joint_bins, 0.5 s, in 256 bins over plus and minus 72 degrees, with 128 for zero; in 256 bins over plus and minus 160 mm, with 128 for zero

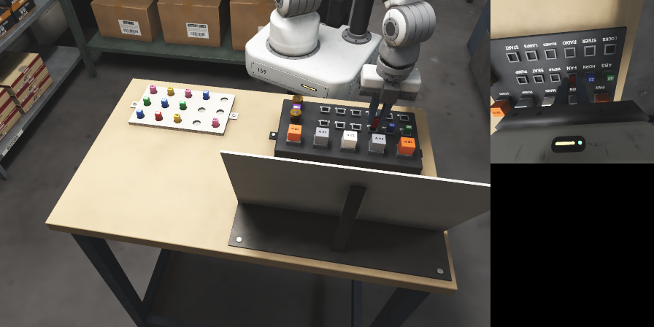R joints -53 16 121 0 42 31, 316 339 94, 0 -1 -100, -38 93 -1, 13. Torso joints 483. Base. Camera 1002 433 679, -54 -36 -76, -53 85 -2

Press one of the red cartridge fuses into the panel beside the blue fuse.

128 129 128 128 127 128 0 128 128 128 128
